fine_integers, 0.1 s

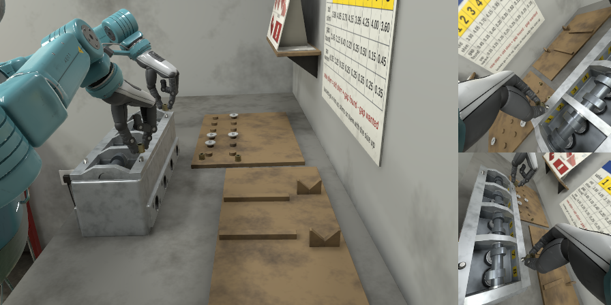R 456 -56 167, 0 0 -100, 75 66 0, 2, tips 16 35 124, 16 59 125, 7 45 63. L 497 237 167, 0 0 -100, -95 32 0, 2, tips 16 -34 124, 16 -58 126, 7 -45 63. Base. Camera 552 -779 430, 10 92 -38, 99 -12 -4
45556,-5583,16657,12939,28627,2,196,1591,3520,12423,1637,5929,12513,675,4502,6268,49694,23709,16693,-18347,25500,-37,239,1604,-3379,12442,1620,-5783,12574,675,-4453,6297,0,0,0

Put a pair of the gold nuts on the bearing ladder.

45554,-5333,15763,12934,28626,1,0,1641,4498,12152,1762,4996,12213,671,4503,6344,49825,23413,15813,-18343,25506,-27,0,1676,-4434,12148,1765,-4743,12200,672,-4453,6284,1,-2,0
